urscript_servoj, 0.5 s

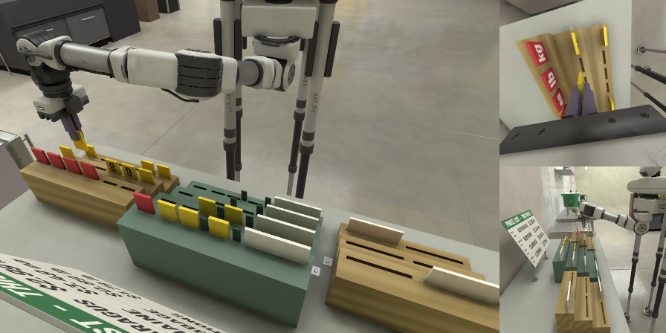R joints 23 107 91 83 73 91 2, 476 -526 182, 0 -1 -100, -95 31 -1, 5. Torso joints 648. Base. Camera 1110 -39 623, -77 -3 -64, -5 100 1
servoj([0.4075, 1.8757, 1.5874, 1.4404, 1.2724, 1.5852, 0.0372])
rq_move(244)
set_torso([0.648])
set_base([0.000, 0.000, 0.0000])

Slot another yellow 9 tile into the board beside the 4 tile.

servoj([0.0724, 1.9245, 1.4735, 1.6696, 1.2115, 1.6197, 0.1152])
rq_move(255)
set_base([0.000, 0.000, 0.0002])
